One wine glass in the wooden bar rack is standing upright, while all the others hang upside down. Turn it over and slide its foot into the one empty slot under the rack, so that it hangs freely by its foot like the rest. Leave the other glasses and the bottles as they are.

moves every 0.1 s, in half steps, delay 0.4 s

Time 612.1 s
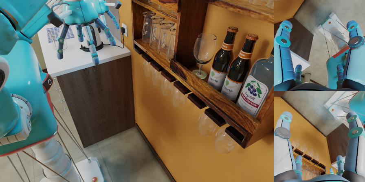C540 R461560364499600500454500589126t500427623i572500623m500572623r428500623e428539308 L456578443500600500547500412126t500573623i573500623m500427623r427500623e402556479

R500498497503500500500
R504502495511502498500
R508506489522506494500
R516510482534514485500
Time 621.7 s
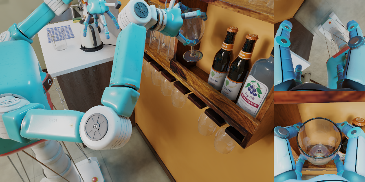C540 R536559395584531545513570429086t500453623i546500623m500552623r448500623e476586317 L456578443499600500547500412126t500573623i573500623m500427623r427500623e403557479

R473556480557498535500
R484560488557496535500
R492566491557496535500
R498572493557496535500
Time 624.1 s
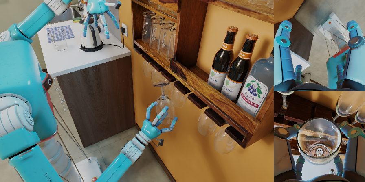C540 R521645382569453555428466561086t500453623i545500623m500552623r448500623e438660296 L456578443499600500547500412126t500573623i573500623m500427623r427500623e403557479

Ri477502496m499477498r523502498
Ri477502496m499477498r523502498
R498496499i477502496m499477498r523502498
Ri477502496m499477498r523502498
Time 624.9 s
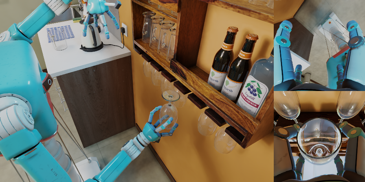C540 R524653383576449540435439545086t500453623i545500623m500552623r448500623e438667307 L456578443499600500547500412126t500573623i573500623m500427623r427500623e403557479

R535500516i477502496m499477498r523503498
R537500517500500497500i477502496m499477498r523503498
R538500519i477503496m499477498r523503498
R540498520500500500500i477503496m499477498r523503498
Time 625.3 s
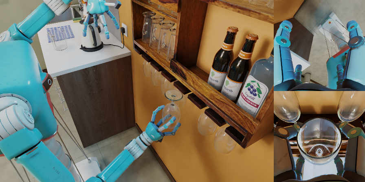C540 R528654385576449540435439546086t500453623i545500623m500552623r448500623e440667309 L456578443499600500547500412126t500573623i573500623m500427623r427500623e403557479

R540496520i477503496m499477498r523503498
R539496521i477503496m499477498r523503498
R539498521i477503496m499477498r523503498
R540498520i477503496m499477498r523503498
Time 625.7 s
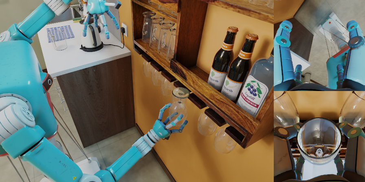C540 R536655389575448540434440545086t500453623i545500623m500552623r448500623e447665316 L456578443499600500547500412126t500573623i573500623m500427623r427500623e403557479

R537498520i477503496m499477498r523503498
R534498518i477503496m499477498r523503498
R526504515i477503496m499477498r523503498
R518510509i477503496m499477498r523503498
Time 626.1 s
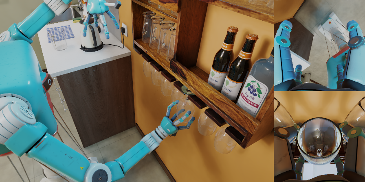C540 R545655394575448540434440545086t500453623i545500623m500552623r448500623e453661324 L456578443499600500547500412126t500573623i573500623m500427623r427500623e403557479

R508510503i477503496m499477498r523503498
R500506500i477503496m499477498r523503498
R498500499i477503496m499477498r523503498
Ri477503496m499477498r523503498
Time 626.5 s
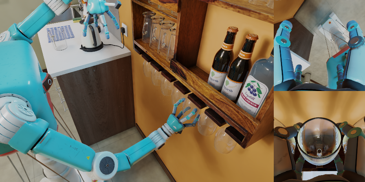C540 R552656397575448540434440545086t500453623i545500623m500552623r448500623e459658333 L456578443499600500547500412126t500573623i573500623m500427623r427500623e403557479

Ri477503496m499477498r523503498
Ri477503496m499477498r524503498
Rt500510499i482503497m499481499r519503498
Rt500504500i493501499m500493500r507501500
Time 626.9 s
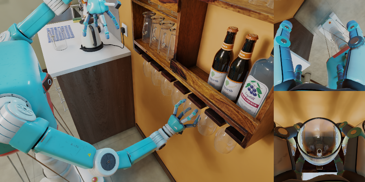C540 R553658398575448540434440545086t500453623i545500623m500552623r448500623e460657336 L456578443500600500547500412126t500573623i573500623m500427623r427500623e403557479

Rt500499500i501500500m500501500r499500500
Rt500498500i502500500m500502500r498500500
Rt500497500i503500500m500503500r497500500
Rt500496500i503500500m500503500r496500500
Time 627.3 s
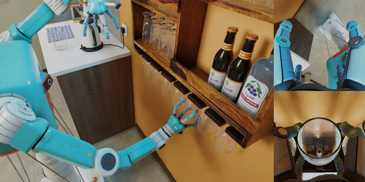C540 R553658398575448540434440545086t500453623i545500623m500552623r448500623e460657336 L456578443499600500547500412126t500573623i573500623m500427623r427500623e403557479

Rt500492500i510500500m500506500r494500500
Rm500504500r496500500
Ri506500500m500501500r501500500
Rm500497500r502500500
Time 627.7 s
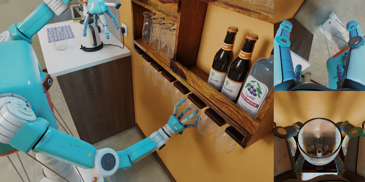C540 R553658398575448540434440546092t500450623i549500623m500556623r445500623e460657336 L456578443499600500547500412126t500573623i573500623m500427623r427500623e403557479

Rt500497500i503500500m500499500r499500500
R494500498t500493500i507500500m500505500r494500500
R489504494
R480510487t500496500
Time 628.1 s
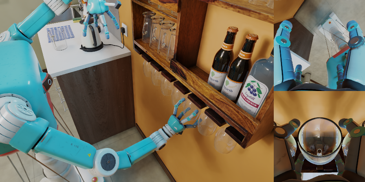C540 R553658398575448540434440546102t500443623i557500623m500559623r442500623e460657335 L456578443499600500547500412126t500573623i573500623m500427623r427500623e403557479

R470516483
R462520481t500491500i509500500m500509500r491500500
R454522478t500493501i509500500m500509500r491500500e465528467
R447522473t500492500i508500500
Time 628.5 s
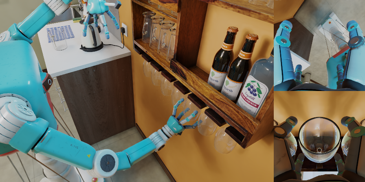C540 R551659397575448540434440546112t500437623i563500623m500562623r437500623e459658335 L456578443499600500547500412126t500573623i573500623m500427623r427500623e403557479

R441522469t500497500m500503500
R436518465r499500500
R433518466
R446514472
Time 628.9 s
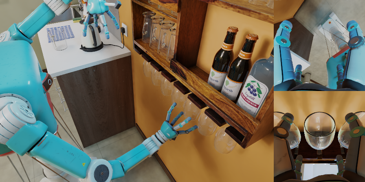C540 R543664393576448540435440546126t500430623i571500623m500571623r429500623e454662328 L456578443499600500547500412126t500573623i573500623m500427623r427500623e403557479

R463508480
R480504490
hold
hold
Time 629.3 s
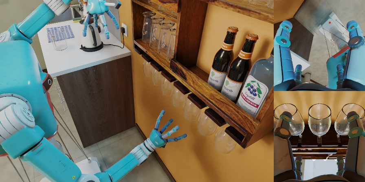C540 R530669385576449540435440546126t500427623i573500623m500573623r427500623e444667317 L456578443499600500547500412126t500573623i573500623m500427623r427500623e403557479

hold
hold
hold
hold
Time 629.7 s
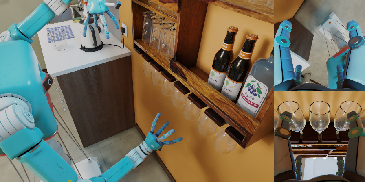C540 R526670383576448540434440546126t500427623i573500623m500573623r427500623e441668314 L456578443499600500547500412126t500573623i573500623m500427623r427500623e403557479

R500498500
hold
hold
hold
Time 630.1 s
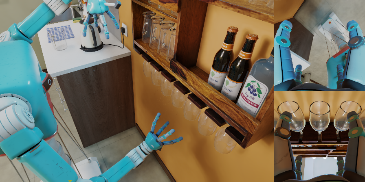C540 R526670383575448540434440545126t500427623i573500623m500573623r427500623e441668314 L456578443499600500547500412126t500573623i573500623m500427623r427500623e403557479

hold
hold
hold
hold
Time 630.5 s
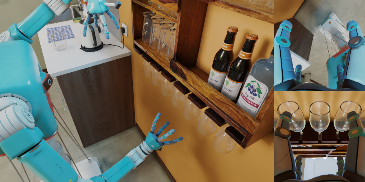C540 R527670384575448540434440545126t500427623i573500623m500573623r427500623e441668314 L456578443499600500547500412126t500573623i573500623m500427623r427500623e403557479

hold
hold
hold
hold
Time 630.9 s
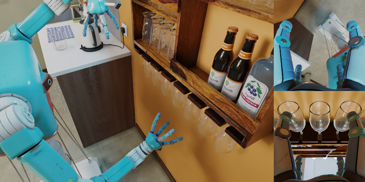C540 R527670384575448540434440545126t500427623i573500623m500573623r427500623e441668314 L456578443499600500547500412126t500573623i573500623m500427623r427500623e403557479

hold
hold
hold
hold
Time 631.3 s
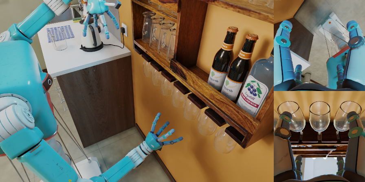C540 R526670384575448540434440545126t500427623i573500623m500573623r427500623e441668314 L456578443499600500547500412126t500573623i573500623m500427623r427500623e403557479

hold
hold
hold
hold
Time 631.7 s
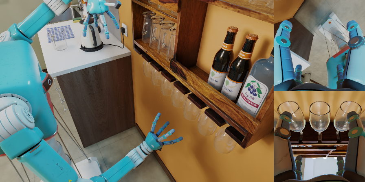C540 R526670384575448540434440545126t500427623i573500623m500573623r427500623e441668314 L456578443499600500547500412126t500573623i573500623m500427623r427500623e403557479

done
